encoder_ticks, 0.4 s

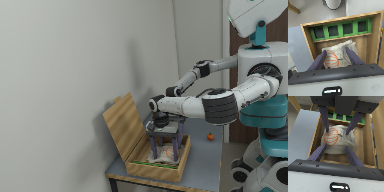R joints 82 -13 -96 61 -82 50 -23, 433 277 32, -3 57 -82, 100 4 0, 82. L joints 104 68 -115 106 -88 77 130, 426 362 29, 0 0 -100, 100 5 0, 82. Torso joints 307. Base. Camera 125 1075 609, 43 -84 -34, -90 -40 -14
2979,1898,951,2742,1120,2612,1784,82,3228,2821,740,3255,1044,2924,3522,82,307,0,0,2048

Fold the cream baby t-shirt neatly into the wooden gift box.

2975,1892,949,2733,1119,2610,1781,83,3224,2821,739,3254,1042,2920,3523,83,307,0,0,2048
